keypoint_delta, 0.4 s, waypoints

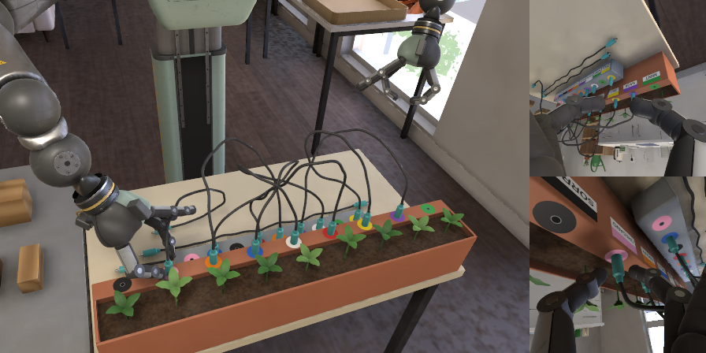R -133 569 445, 53 84 -5, 22 -8 97, 24, tips 0 -21 145, 23 100 132, 0 20 147, -23 102 129. L 348 466 844, -20 87 -46, 92 0 -40, 24, tips 0 22 129, 23 -102 129, 0 -20 131, -23 -103 129. Base. Camera 711, 4 64 77, 100 -7 0

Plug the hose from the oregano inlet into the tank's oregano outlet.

R432398507502500504500500495t500500500i500503497m500499500r500501498 L500500500495500501504500498t500500500i500501501m500499499r500500501 B500500500
